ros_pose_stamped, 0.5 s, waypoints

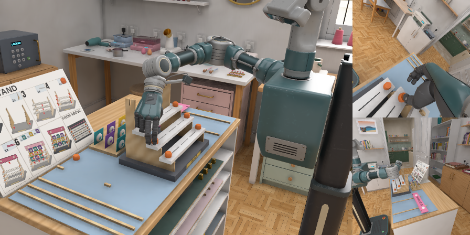R 418 138 145, 0 2 -100, -34 94 2, 31, tips 15 24 125, 24 69 125, 7 70 125, -10 40 66, -21 40 59. Base. Camera -57 938 624, 41 -82 -40, -89 -46 4
pose: {position: {x: 0.4178, y: 0.1385, z: 0.1447}, orientation: {x: -0.171, y: 0.985, z: 0.012, w: 0.001}}
gripper: {position: 0.0312}
thumb: {thumb_x: 0.0149, thumb_y: 0.0236, thumb_z: 0.1246}
index: {index_x: 0.0236, index_y: 0.0695, index_z: 0.1251}
middle: {middle_x: 0.0065, middle_y: 0.0700, middle_z: 0.1254}
ring: {ring_x: -0.0099, ring_y: 0.0399, ring_z: 0.0662}
little: {little_x: -0.0215, little_y: 0.0395, little_z: 0.0590}
base: {forward: 0.0000, left: 0.0000, turn_left: 0.000}

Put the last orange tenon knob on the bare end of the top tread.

pose: {position: {x: 0.4288, y: 0.1498, z: 0.1797}, orientation: {x: -0.171, y: 0.985, z: 0.014, w: -0.003}}
gripper: {position: 0.0306}
thumb: {thumb_x: 0.0150, thumb_y: 0.0236, thumb_z: 0.1249}
middle: {middle_x: 0.0066, middle_y: 0.0702, middle_z: 0.1254}
ring: {ring_x: -0.0099, ring_y: 0.0398, ring_z: 0.0662}
little: {little_x: -0.0213, little_y: 0.0395, little_z: 0.0587}
base: {forward: 0.0002, left: -0.0002, turn_left: 0.000}
